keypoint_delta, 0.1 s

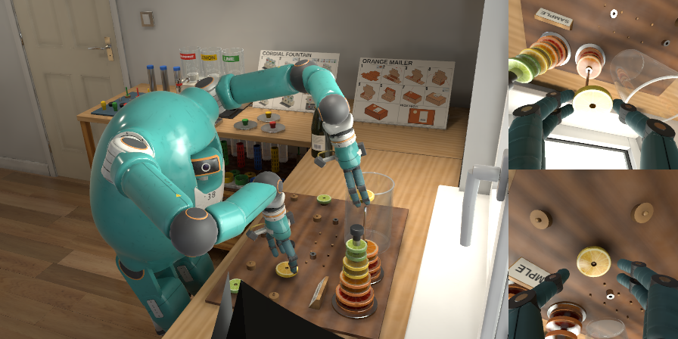R 36 814 1104, 16 98 7, -39 0 92, 69, tips 0 -44 146, 12 42 147, -12 42 147. L 231 632 1114, 30 95 -4, 13 0 99, 53, tips 0 35 146, 12 -35 147, -12 -35 146. Base. Camera 880, -3 44 90, 100 6 0

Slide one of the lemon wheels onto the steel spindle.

R500500500502500496498500505t500500500i500500500m500501500 L506505488500501485503500514t500497500i500502499m500502500 B500500500
